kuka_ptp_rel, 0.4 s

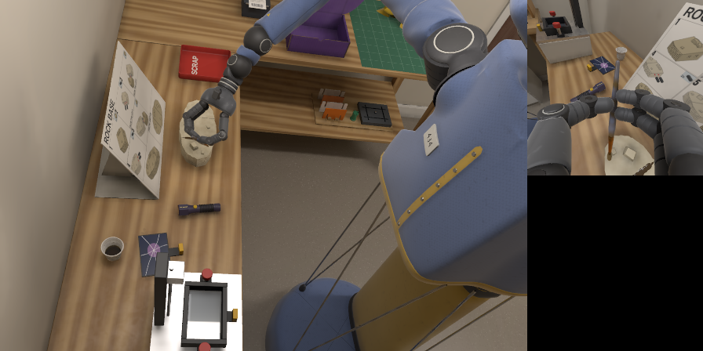R joints 57 83 -92 116 -11 12 148, 636 -359 170, 45 70 -56, 84 -54 0, 1, tips 0 -13 158, 15 10 160, -15 10 160. Torso joints 849. Base. Camera 721 579 1290, -20 -58 -79, -98 8 18

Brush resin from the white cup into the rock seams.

PTP_REL {A1 -1.18, A2 1.53, A3 -0.04, A4 -1.64, A5 -0.05, A6 2.52, A7 -1.34}
GRIP(0.1)
SET_base({forward 0.1, left 0.1, turn_left 0.09})
